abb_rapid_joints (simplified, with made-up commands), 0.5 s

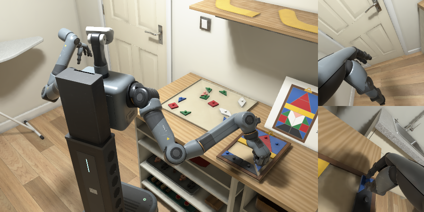R joints -34 41 52 103 18 -100 77, 113 -762 65, 0 1 -100, -51 -86 -1, 1, tips 16 32 124, 24 57 125, 6 44 70, -13 41 62. L joints 8 49 31 131 58 -108 16, 450 426 229, 0 0 -100, -100 0 0, 96, tips 17 13 122, 29 -106 123, 6 -107 125, -18 -107 121. Torso joints 576. Base. Camera -998 -796 1105, 74 36 -57, 42 -91 -3
T_ROB_R: MoveAbsJ [-34.0,40.6,52.0,103.3,17.5,-99.8,76.8], v10, fine, tool0;
T_ROB_R: g_MoveTo 1.4;
T_ROB_R: Set_thumb [16.4,32.2,123.7];
T_ROB_R: Set_index [24.3,56.7,125.1];
T_ROB_R: Set_middle [5.6,43.6,69.7];
T_ROB_R: Set_ring [-13.3,41.1,61.6];
T_ROB_L: MoveAbsJ [7.5,48.8,31.0,130.9,57.7,-108.1,15.8], v10, fine, tool0;
T_ROB_L: g_MoveTo 96.0;
T_ROB_L: Set_thumb [16.9,12.6,122.0];
T_ROB_L: Set_index [29.1,-106.0,123.5];
T_ROB_L: Set_middle [5.6,-106.9,124.6];
T_ROB_L: Set_ring [-18.0,-107.0,121.0];
Set_torso [575.8];
Set_base [0.0,0.0,0.0];

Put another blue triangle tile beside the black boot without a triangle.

T_ROB_R: MoveAbsJ [-34.0,40.1,51.2,102.6,16.8,-98.6,77.1], v20, fine, tool0;
T_ROB_R: g_MoveTo 0.0;
T_ROB_R: Set_thumb [17.3,36.9,122.7];
T_ROB_R: Set_index [23.4,52.0,123.5];
T_ROB_R: Set_middle [5.6,43.6,69.9];
T_ROB_R: Set_ring [-13.1,40.6,62.3];
Set_base [0.0,-0.1,0.0];
